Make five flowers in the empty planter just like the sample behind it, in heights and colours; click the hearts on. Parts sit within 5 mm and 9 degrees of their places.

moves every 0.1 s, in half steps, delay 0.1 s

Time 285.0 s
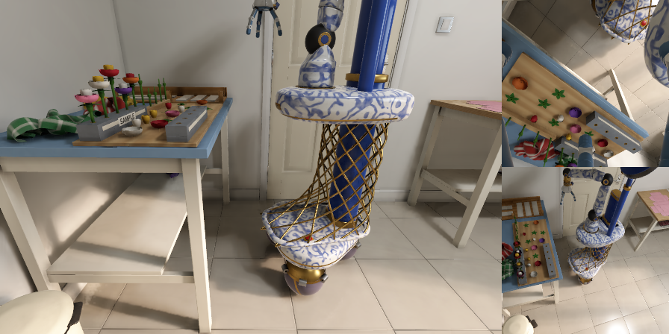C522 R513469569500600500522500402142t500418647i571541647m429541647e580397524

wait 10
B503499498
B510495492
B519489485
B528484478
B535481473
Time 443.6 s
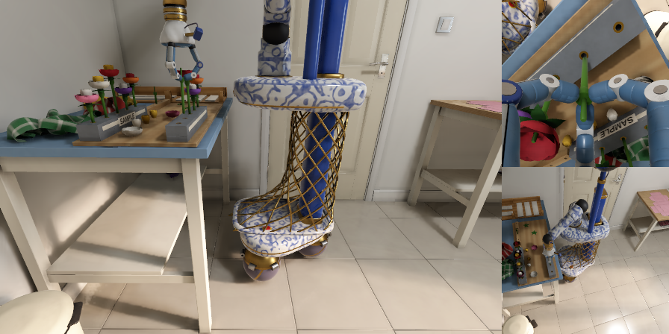C522 R450513444499600500406499465011t500485632i512506632m489506632e516413476

R496518504
R500522502500500498500
R500534502
R500544500
R500534500
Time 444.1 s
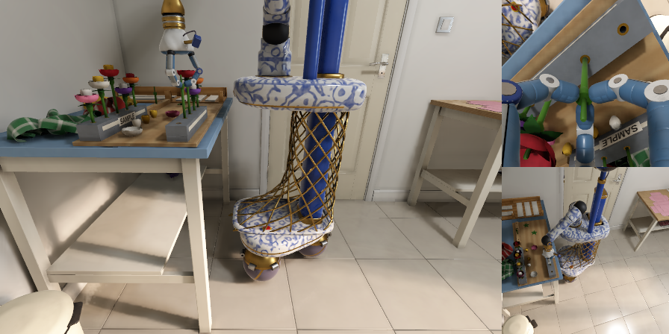C522 R450517445503600499406502465011t500485632i512506632m489506632e513416474

R500516500
R500506500
hold
hold
hold
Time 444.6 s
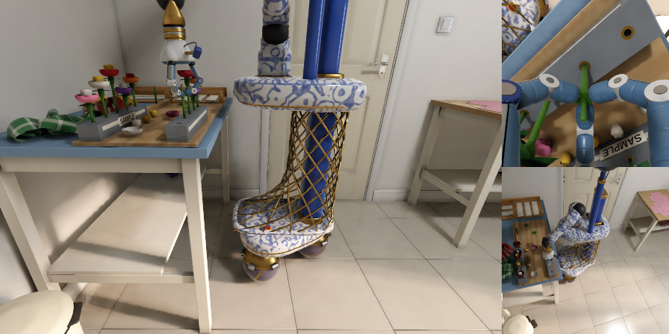C522 R450524445503600499406502465011t500485632i512506632m489506632e511418472

Rt500502499i497499498m503498498
Rt500500499i499500500m501500500
Rt500499500i501500500m499500500
Rt500498500i501501500m499501500
Rt500498500i502501500m498501500
Rt500497500i502502500m497502500
Rt500495500i505503500m494504500
Rt500497500m495503500
Ri503502500
hold
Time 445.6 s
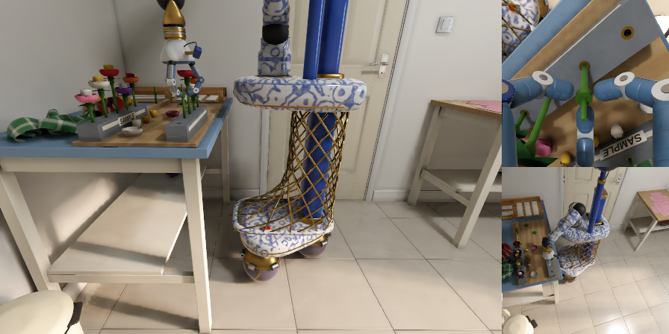C522 R450524445503600499406502465023t500479632i517509632m483510632e511418472

R500490500
R500472500e509490507
R500448502t500500501e515480513
R500422502e516470525
R497410514e515462535
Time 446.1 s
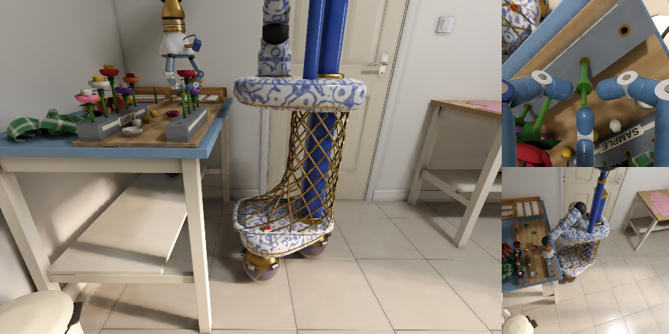C522 R450518445502600499406502465025t500479632i518510632m482510632e513415474

R493410536e512458543
R489432561e506458545
R482470587e496466542
R477500598502500500500e489474537
R477514600e485480533
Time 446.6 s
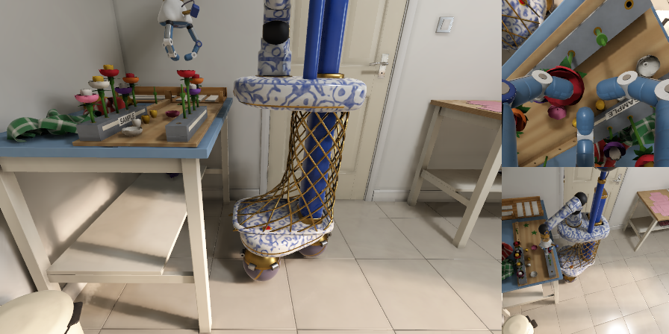C522 R447499457502600498406502465025t500479633i518510632m482510632e515404486

R479520603e481484530
R481524603502500500500e478486526
R479522601e476488524
R479522601502500502500e472492524
R479522601e470494523
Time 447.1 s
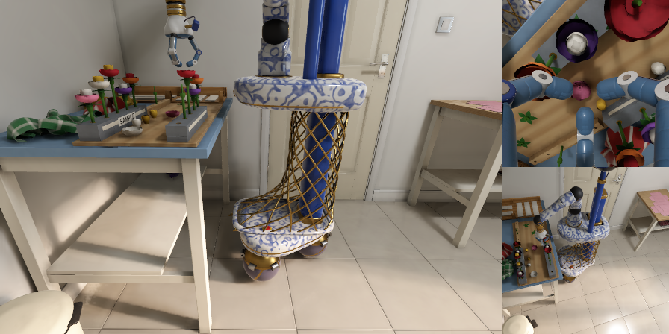C522 R442505485502600499406502465025t500479633i518510632m482510632e509400494

R479522603e466498521
R479522601
R481524601
R481524603502500502500
R479522603
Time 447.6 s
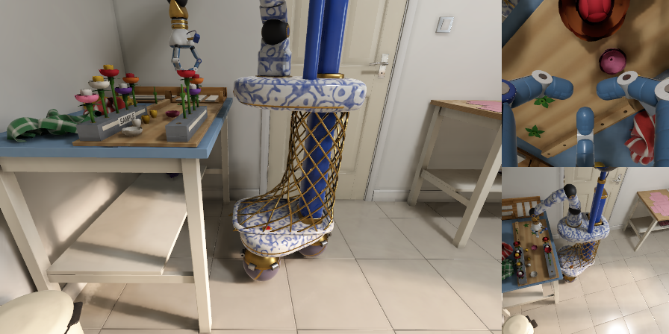C522 R436511512502600499406501465025t500479633i518510632m482510632e499399501

R479522603e448514520
R479524601
R482534595504500502500
R482550589
R486568571
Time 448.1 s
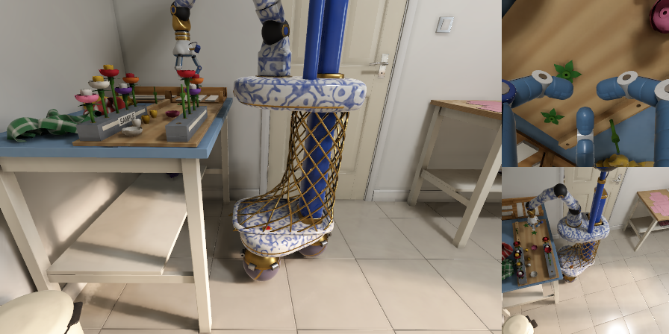C522 R431518540501600499406500465025t500479633i518510632m482510632e484403509

R490584549
R496580528e440544517
R499564510e457536508
R500540500e475522506
R500516500e492508503
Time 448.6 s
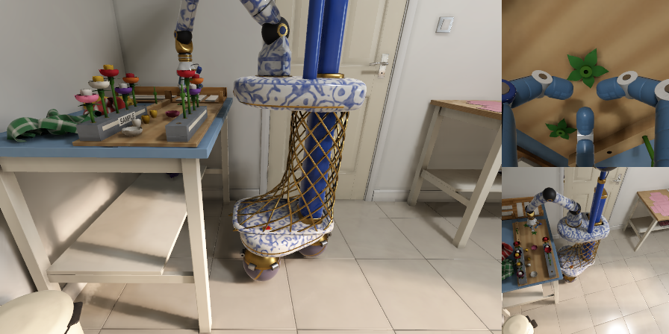C522 R429537552501600500406501465025t500479633i518510632m482510632e467414515

R500502498
hold
hold
R498524500
R498546498
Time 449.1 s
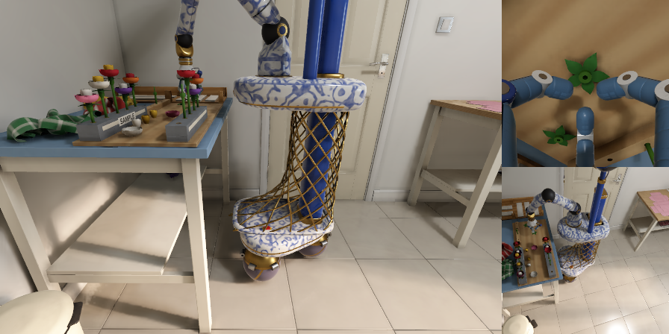C522 R429540551500600500406500465025t500479633i518510632m482510632e466415515

R498542500
R500528500
R502516500
R500510500
R500504500
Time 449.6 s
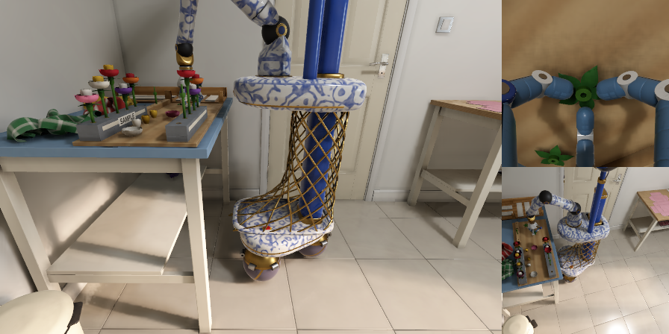C522 R428549551500600500406500465025t500479633i518510632m482510632e460420517

hold
hold
Rt500505500i496498500m504498500
hold
Rt500505500i496498500m504498500
Rt500504500i496498500m504498500
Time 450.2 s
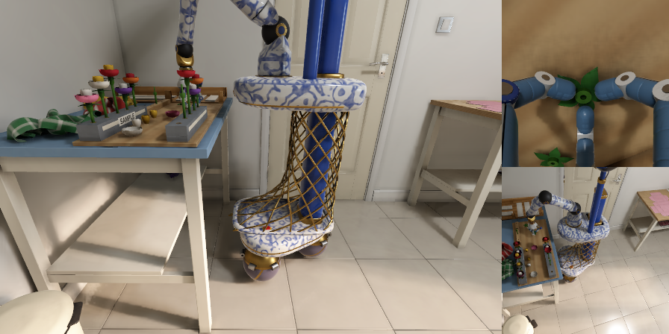C522 R428550551500600500406500465020t500482633i515509633m484509633e460421517

Rt500504500i496498500m504498500
Rt500504500i496498500m504498500
Rt500505500i496497500m504497500
Rt500499500i496497500m500500499
R500502500t500501499i499500500m501499499
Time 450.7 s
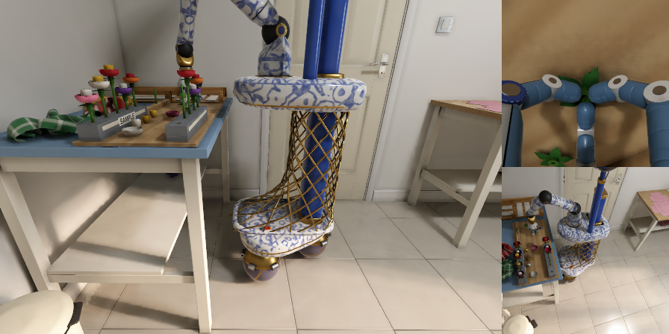C522 R428550551500600500406500465010t500487634i510506633m488507633e460420517

Rt500503497i497498497m504497497
Rt500505497i496498496m506497497
hold
R500490498
R501470494
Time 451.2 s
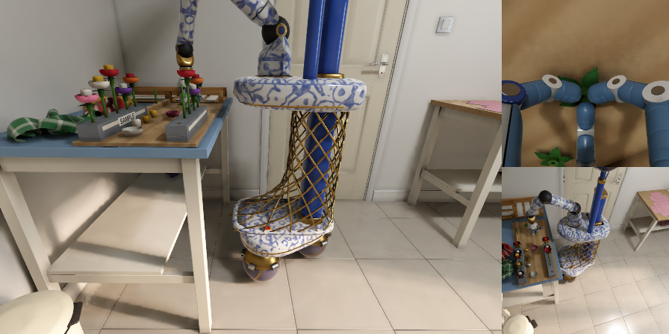C522 R428550551500600500406500465010t500487633i510506633m488507633e460420517

R503446484
R507422466e557454463
R508406455e572448456
R508402451e580448463
R510404449e581452473
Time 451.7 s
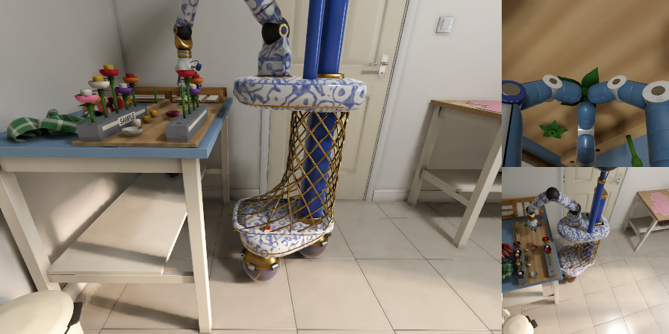C522 R430531543499600500406499465009t500487633i510506633m488508633e472410511

R511408441e582456479
R514418427e580464481
R515432415e576472482
R518450405e566480482
R519468395e554490479
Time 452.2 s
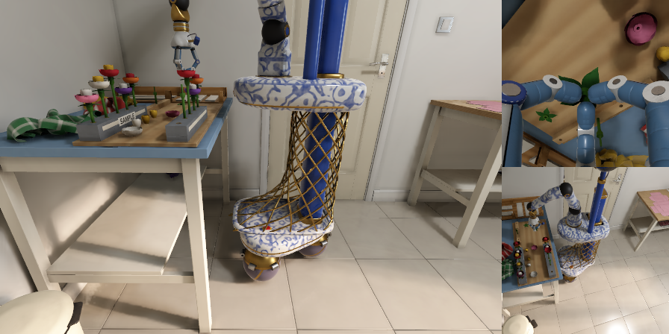C522 R433509524499600500406499465009t500487633i510506633m488508633e495399505

R519480391e546496474
R521484391498500500500e541500471
R521486391
R521486391
R521486391
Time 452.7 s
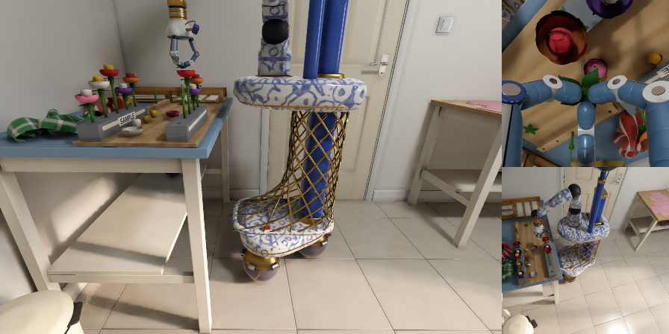C522 R439504495499600501406499465009t500487633i510506633m488508633e508398498

R521486391e527516466
R519488391
R519488393
R521488391
R521490393e516528459
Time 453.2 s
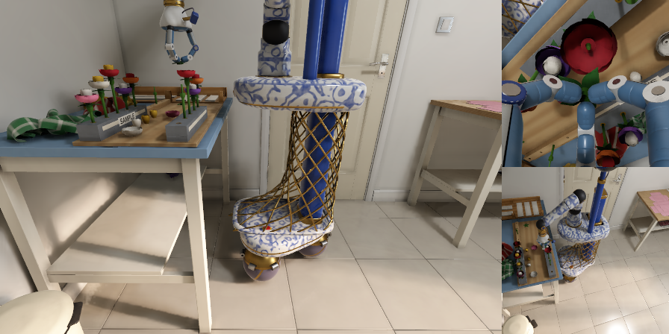C522 R444500466499600501406500465009t500487633i510506633m488508633e514402489

R518498407
R514506429
R508512457
R504518482t500503498i495497496m505495496
R500514498
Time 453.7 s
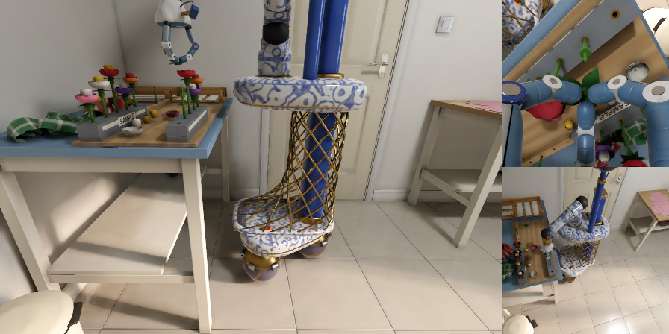C522 R448501446499600501406500465009t500487633i510506633m488508633e517409480

R500506502
hold
hold
hold
R504516496504500500500
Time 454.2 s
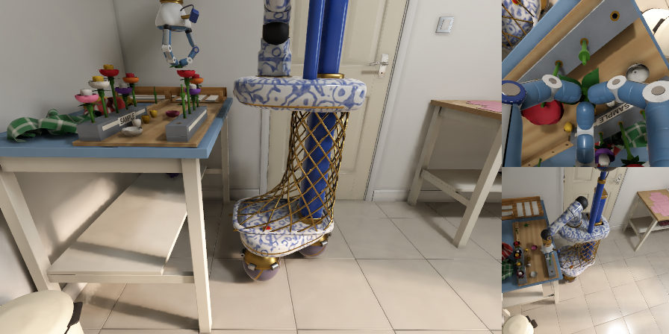C522 R448503446499600500406499465009t500487633i510506632m488507633e516409479

R509532493510500501500
R509540491512500503500
R509538491510500503500
R504532496
R502528500e501516484
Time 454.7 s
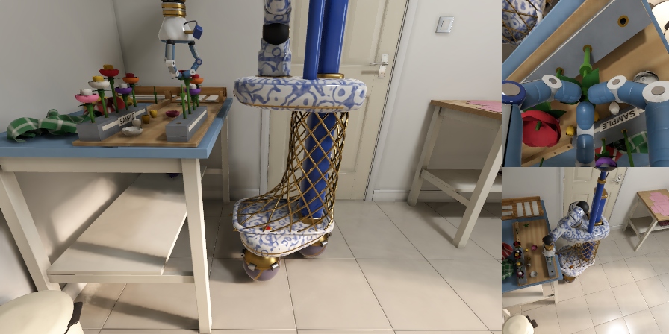C522 R450511444498600508406501465009t500487633i510506632m488507633e517415474

R500532500
R500536500
R500528500i496497497m506497495
R500514502
hold
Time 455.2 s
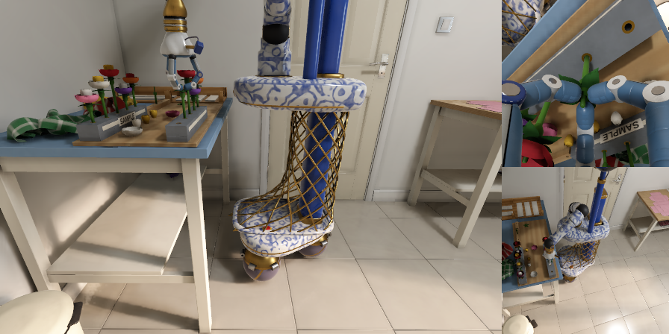C522 R450519444498600508406501465009t500487633i510506632m488507633e517419470

R500502500
hold
hold
Rt500503498i497498498m504497497
Rt500501499i499499499m502499499
Rt500499500i501500500m499500500
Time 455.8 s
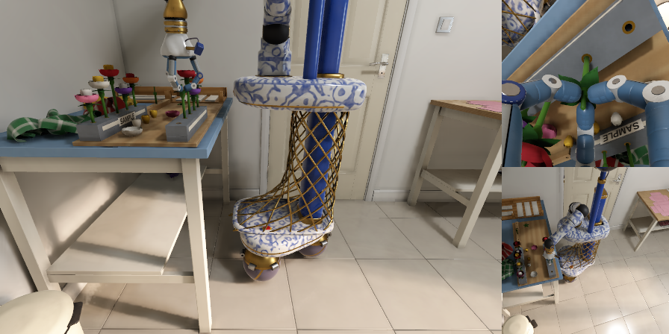C522 R450520444498600508406501465009t500487633i510505632m488507633e516419470

Rt500498500i501501500m499501500
Rt500497500i502501500m498501500
Rt500495500i505503500m495503500
Rt500491500i510506500m491505500
Rt500487500i513508501m487507500
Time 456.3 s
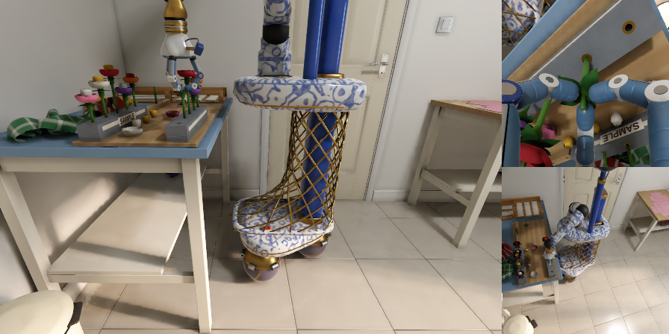C522 R450520444498600508406501465015t500483633i512507632m486508633e516419470

Rt500485502i516509504m485509504
Rt500486507i516509510m485509510
Rt500490508m490506509
Rt500493506m493504506
Rt500492504m495504504
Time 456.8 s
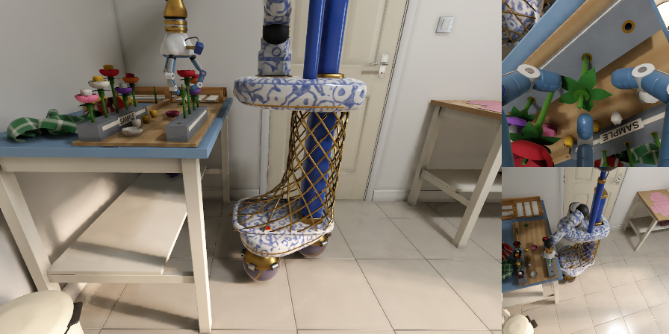C522 R450519444498600508406501465053t500467636i531518639m470517638e516419470

R500502500t500497501m498501501
Rt500497501
Rt500500499m501499499
Rt500500499
Rt500500501
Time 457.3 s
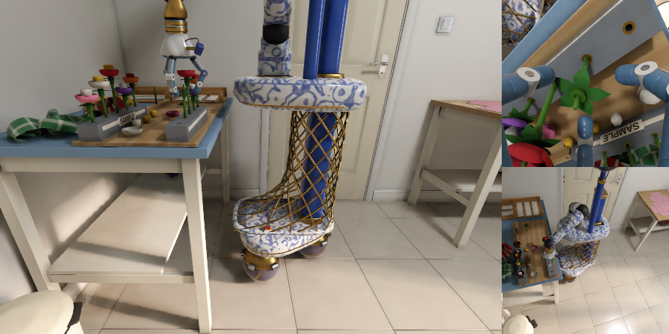C522 R450520444498600508406501465065t500460641i535520642m465520642e516419470

Rt500500501
hold
hold
hold
R500496500
R500482500
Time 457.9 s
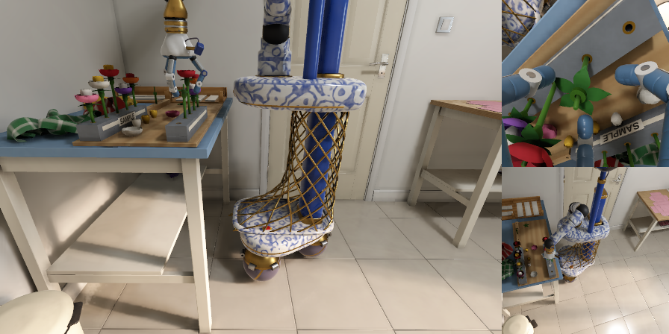C522 R450520444498600508406501465064t500460642i535520642m466520642e516419470

R496464500
R478448494500504500500
R457440488500508500500
R431464482498512500500
R412498476494518497500e429548480
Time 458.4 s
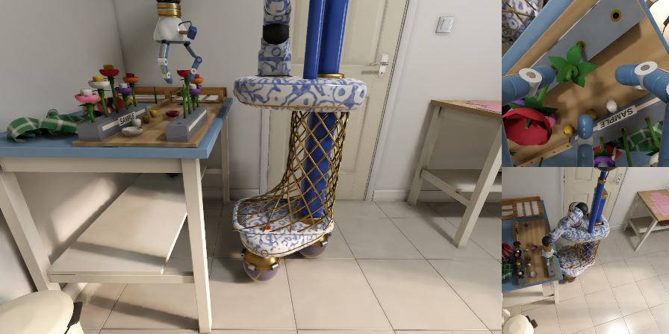C522 R446509443498600508405501468064t500460642i535520642m466520642e514417472

R408528474494522497500
R414550474494522499500
R425566479492522501500
R437580485492522501500
R449588488494520501500
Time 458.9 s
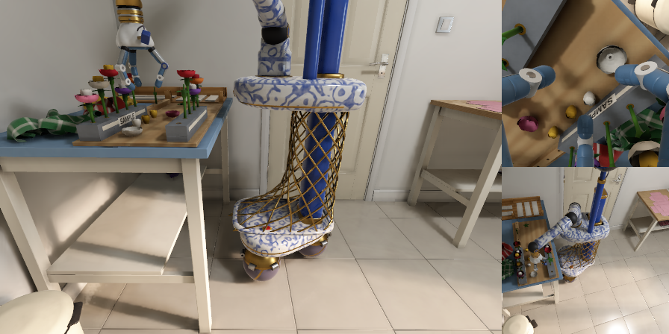C522 R425515437500600505401501484064t500460642i535520642m466520642e494433467

R457590488494518501500
R469574491494512501500
R478550494e480542496
R490526497
R496510500
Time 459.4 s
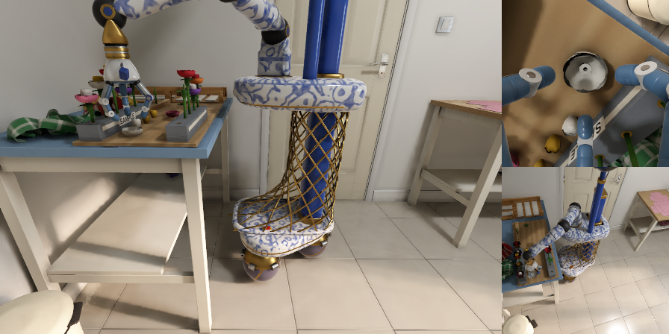C522 R413537434501600501400501499064t500460642i535520642m466520642e483449466

hold
R500500500
R502502498
R504514500
R506526501
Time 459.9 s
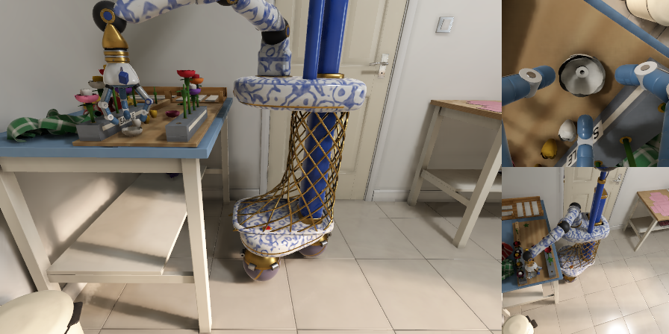C522 R413538433500600500400500499064t500460642i535520642m466520642e483450466

R504534500
R502536500
R500528500
R500516500
hold
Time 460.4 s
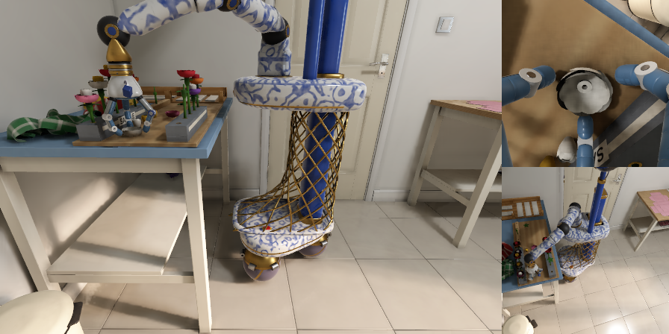C522 R413547433500600500400500499064t500460642i535520642m466520642e482454466

hold
hold
Rt500504496i496498494m504498494
Rt500506494
Ri496498494m504498494
Rt500502497i496498495m504498495
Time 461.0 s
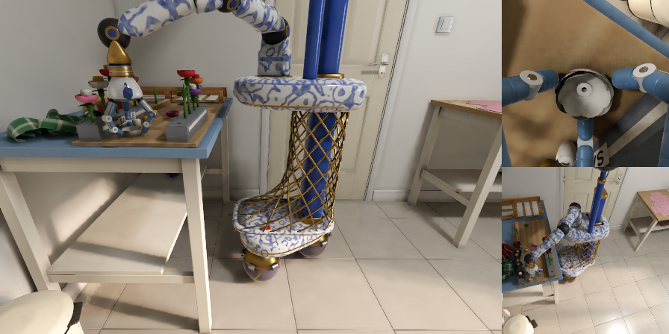C522 R413547433500600500400500499056t500464638i532518638m469518638e482455465

Ri496498496m504498496
Rt500501499i496498498m504498498
Rt500502498i496498499m504498499
Rt500503497i500501500m500499500
Rt500501501i498499499m502498499
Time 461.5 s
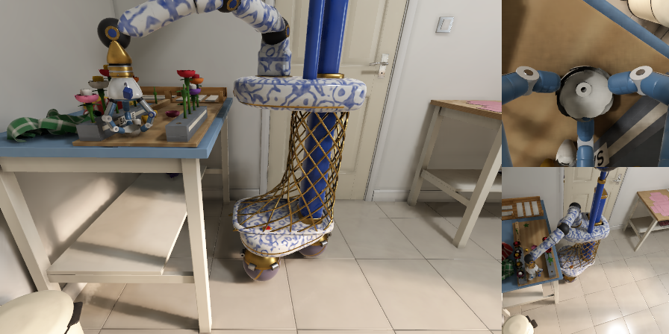C522 R413547433500600500400500499048t500466635i527516634m473516633e482455465

Rt500502502i495497497m505497497
R500488500
R500468500t500504499i494497497m506497498
R510444505500498500500t500504498
R525420510500492500500t500504497m505498499
